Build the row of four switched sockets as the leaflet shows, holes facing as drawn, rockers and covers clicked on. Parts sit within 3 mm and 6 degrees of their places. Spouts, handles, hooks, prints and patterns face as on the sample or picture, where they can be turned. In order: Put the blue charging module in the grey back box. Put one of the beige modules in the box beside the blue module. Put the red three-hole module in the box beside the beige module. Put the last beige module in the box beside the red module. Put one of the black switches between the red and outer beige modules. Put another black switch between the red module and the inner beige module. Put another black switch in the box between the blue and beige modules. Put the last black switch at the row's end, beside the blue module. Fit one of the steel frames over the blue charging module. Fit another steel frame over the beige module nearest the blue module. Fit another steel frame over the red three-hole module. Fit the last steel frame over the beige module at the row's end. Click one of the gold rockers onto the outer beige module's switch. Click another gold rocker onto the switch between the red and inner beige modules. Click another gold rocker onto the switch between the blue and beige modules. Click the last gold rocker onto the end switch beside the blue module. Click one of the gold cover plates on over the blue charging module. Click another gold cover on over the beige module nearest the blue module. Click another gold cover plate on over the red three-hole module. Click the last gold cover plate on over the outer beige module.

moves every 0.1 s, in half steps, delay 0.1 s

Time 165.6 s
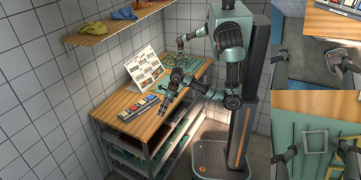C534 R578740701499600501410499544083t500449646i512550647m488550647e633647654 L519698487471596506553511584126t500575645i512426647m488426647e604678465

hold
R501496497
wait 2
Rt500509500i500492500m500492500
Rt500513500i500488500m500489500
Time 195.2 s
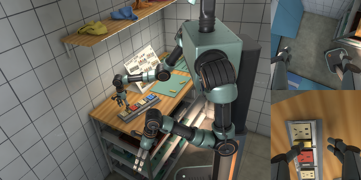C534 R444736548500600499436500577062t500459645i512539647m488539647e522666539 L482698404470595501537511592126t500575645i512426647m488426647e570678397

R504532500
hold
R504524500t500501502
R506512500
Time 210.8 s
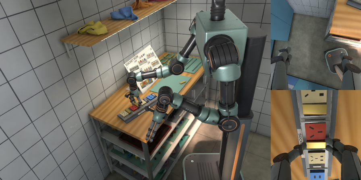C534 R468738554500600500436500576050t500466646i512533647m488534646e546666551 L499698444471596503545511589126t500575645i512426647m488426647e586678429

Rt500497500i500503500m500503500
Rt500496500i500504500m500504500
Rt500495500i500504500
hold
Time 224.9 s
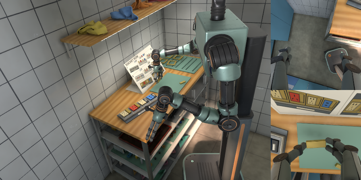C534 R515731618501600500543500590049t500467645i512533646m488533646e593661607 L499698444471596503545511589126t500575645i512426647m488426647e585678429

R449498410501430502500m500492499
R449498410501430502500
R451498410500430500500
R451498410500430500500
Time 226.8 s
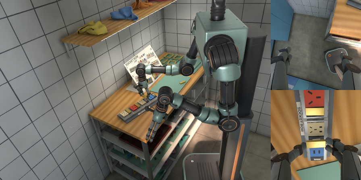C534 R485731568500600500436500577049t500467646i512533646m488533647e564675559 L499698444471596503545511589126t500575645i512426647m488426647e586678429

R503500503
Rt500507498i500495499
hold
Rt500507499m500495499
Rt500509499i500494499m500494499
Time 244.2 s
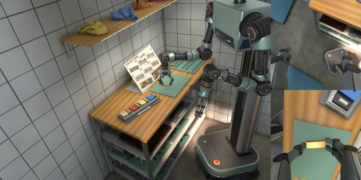C534 R528731600501600500408501540049t500466645i512533646m488533647e608678613 L564698479471596496521511597126t500575645i512426647m488426647e652678488

R409498439501560502500
R416498445501552502500
R427498452499540503500t500507499i500495499m500495499
R447498465499524503500
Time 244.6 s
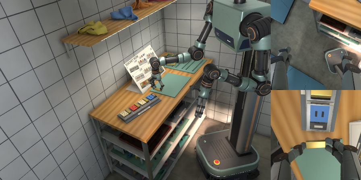C534 R509731587501600501431500573049t500466646i512533646m488533647e590671602 L564698479471596496521511597126t500575645i512426647m488426647e652678488

R468498478
R482498488
R491498493
hold
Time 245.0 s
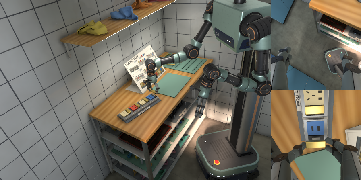C534 R502731583500600500436500577050t500466646i512533646m488533647e580665598 L564698479471596496521511597126t500575645i512426647m488426647e652678488

hold
hold
R501506504500502500500
R501514504
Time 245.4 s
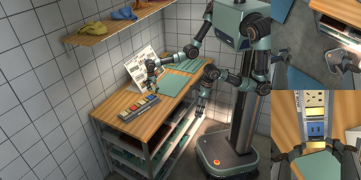C534 R502732583500600500436500577050t500466646i512533646m488533647e580665598 L564698479471596496521511597126t500575645i512426647m488426647e652678488

R501516502
R501514502
R501514502
R503514501
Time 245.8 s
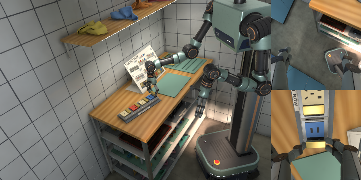C534 R502735583500600500437500578050t500466646i512533646m488533647e579664598 L564698479471596496521511597126t500575645i512426647m488426647e652678488

R502514499
R503512501
R503506501
hold
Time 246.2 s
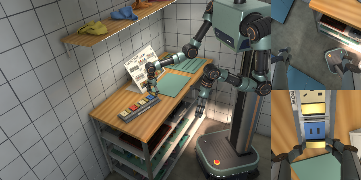C534 R502739583500600500437500578050t500466646i512533646m488533647e578664598 L564698479471596496521511597126t500575645i512426647m488426647e652678488

hold
Rt500506499i500496500m500496500
Rt500502500i500499500m500499500
Rt500499500i500501500m500501500
Rt500498500i500502500m500502500
Rt500496500i500503500m500503500
Rt500496500i500504500m500504500
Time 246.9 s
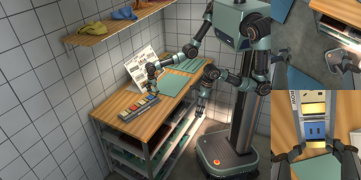C534 R502739583500600500437500578053t500464646i512534647m488534647e578664598 L564698479471596496521511597126t500575645i512426647m488426647e652678488

Rt500496500i500504500m500504500
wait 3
Ri500501500m500501500
R500490500
R501480502
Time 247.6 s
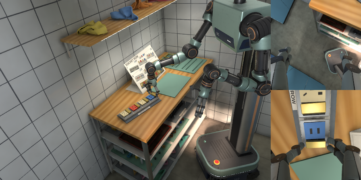C534 R502739583500600500437500578061t500460646i512538647m488538647e579664598 L564698479471596496521511597126t500575645i512426647m488426647e652678488

R496478506
R493484514
R483490526
R475496534
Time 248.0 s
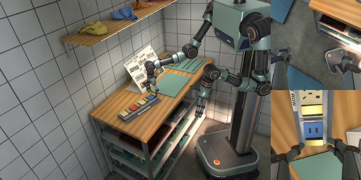C534 R501735584500600500437500578062t500460646i512539647m488539647e578664599 L564698479471596496521511597126t500575645i512426647m488426647e652678488

R476500531
R486502523
R494504511
R500506504
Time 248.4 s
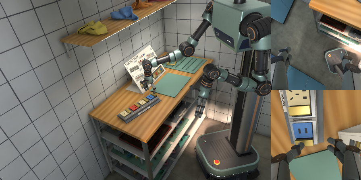C534 R496735590500600500437500578062t500460646i512539647m488539647e573661602 L564698480471596496521511597126t500575645i512426647m488426647e652678488

R502512499
R504520500
R503526501
R503532501
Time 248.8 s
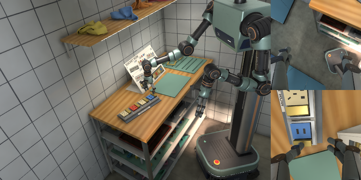C534 R496736591500600499437501577062t500460645i512539647m488539647e571659603 L564698479470595496521511597126t500575645i512426647m488426647e652678488

hold
R504528500t500501501
R504518500
R506508500
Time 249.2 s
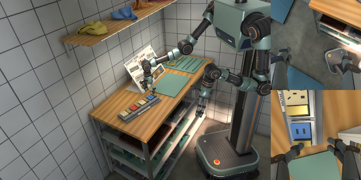C534 R495737591501600498436503577063t500459644i512539647m488539647e570657603 L565698479470595496521511597126t500575645i512426647m488426647e652678488

R506498500t500502502
R506490498
R510488492
R517490484
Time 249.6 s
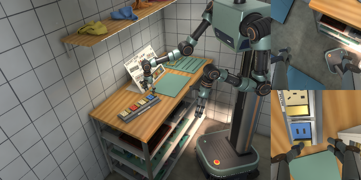C534 R495736591501600499437501577061t500460646i512539647m488539647e572660603 L563698479471596496521511597126t500575645i512426647m488426647e652679488

R528494474t500499499
R532498466
R525504471
R515512483
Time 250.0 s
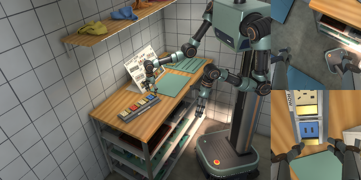C534 R500735585500600500437500578061t500460646i512539647m488539647e577664600 L564698479471595496521511597126t500575645i512426647m488426647e652678488

R507518491
R504520499
hold
R503502501
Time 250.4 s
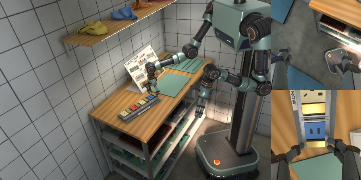C534 R502739583500600500437500578062t500460645i512539647m488539647e578664598 L564698479471596496521511597126t500575645i512426647m488426647e652678488

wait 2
R503498501
Rt500504500i500496500m500496500
Rt500505500i500495500m500495500
Rt500505500i500495500m500495500
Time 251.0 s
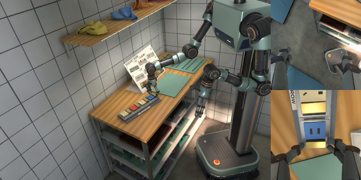C534 R502739583500600500437500578059t500461645i512538647m488538647e578664598 L564698479471596496521511597126t500575645i512426647m488426647e652678488

Rt500501500i500499500m500499500
Rt500511498i500491499m500491499
Rt500523494i500482496m500482496
Rt500531490i500476494m500476494
Rt500525492i500481495m500481495
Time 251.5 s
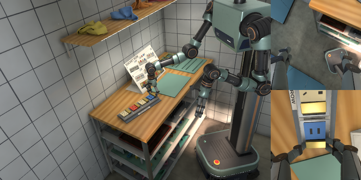C534 R502739583500600500437500578048t500467645i512532646m488532646e578664598 L564698479471596496521511597126t500575645i512426647m488426647e652678488

Rt500520495i500484497m500484497
R501496502t500514497i500488498m500489498
R501492502t500511498i500491499m500492499
Rt500508499i500493499m500494499
Rt500507499i500495499m500495499
Rt500506499m500496499
Rt500506499i500496499
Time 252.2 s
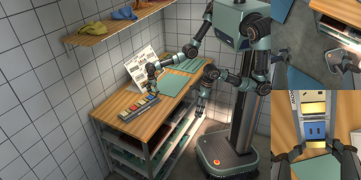C534 R502739583500600500437500578050t500466646i512533647m488532647e579664598 L564698479471596496521511597126t500575645i512426647m488426647e652678488

Rt500504499i500497499m500497499
Rt500502500i500499500m500499500
Rt500499500i500501500m500501500
Rt500498500i500502500m500502500
Rt500497500i500504500m500504500
Rt500496500i500505500m500505500
Rt500489500i500512500m500512500
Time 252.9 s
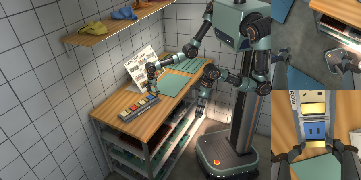C534 R502739583500600500437500578054t500463646i512535647m488534647e578664598 L564698479471596496521511597126t500575645i512426647m488426647e652678488

Rt500483500i500518500m500518500
hold
hold
hold
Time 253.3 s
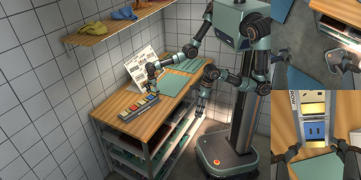C534 R502739583500600500437500578084t500448646i512550647m488550647e578664598 L564698479471596496521511597126t500575645i512426647m488426647e652678488

hold
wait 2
R502496499
R503484501
R507470508
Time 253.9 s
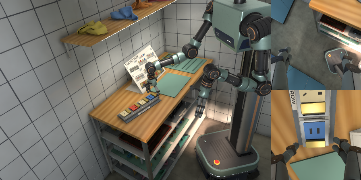C534 R502739583500600500437500578091t500445646i512554647m488553647e578664598 L564698479471596496521511597126t500575645i512426647m488426647e652678488

R524462533
R542464563500498500500
R555478584500494500500
R561490592500492500500
